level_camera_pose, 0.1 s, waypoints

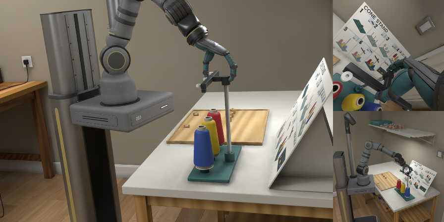R 129 222 1127, -1 100 -5, 88 -1 -47, 60, tips 12 3 104, 19 75 105, 2 77 105. Base. Camera 1246, -2 26 96, 100 9 0
R532555532499600495588499453060t500500500i500500500m500500500 B500500500

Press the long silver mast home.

R531548533499600496589499454081t501488500i499512500m501512500
